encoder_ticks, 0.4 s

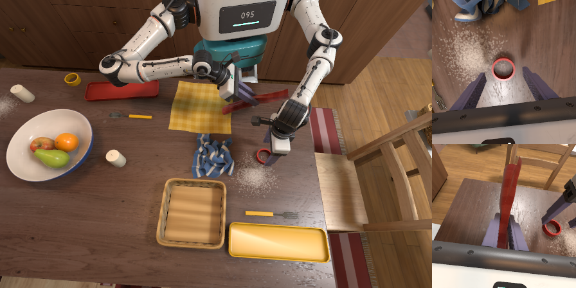R joints 71 55 -70 134 81 -51 5, 381 -12 126, 22 73 -64, 96 -30 0, 18. L joints 93 -5 -92 41 94 -91 -60, 576 -13 58, 0 0 -100, -96 29 0, 86. Torso joints 231. Base. Camera 815 -285 754, -41 12 -90, 24 97 2
2855,2670,1255,3571,2975,1468,2105,18,3107,1986,998,2518,3118,1015,1362,86,231,0,0,2048

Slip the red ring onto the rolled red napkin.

2855,2671,1255,3571,2975,1469,2105,12,3073,1982,992,2512,3098,1043,1360,86,231,0,0,2048
